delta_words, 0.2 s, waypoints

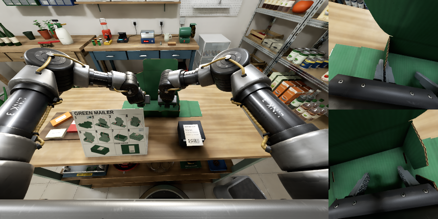R 21 543 521, 2 90 43, 100 0 -5, 79. L -137 524 536, 2 79 61, 100 0 -3, 3. Base. Head 0 49. Camera 1420, 0 75 66, 100 0 0

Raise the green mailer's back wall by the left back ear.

R right 3 down 13 away 3 tipnear 1 cw 1 close 1 L right 4 down 10 away 1 tipnear 2 cw 1 close 3 B500500500 E500500
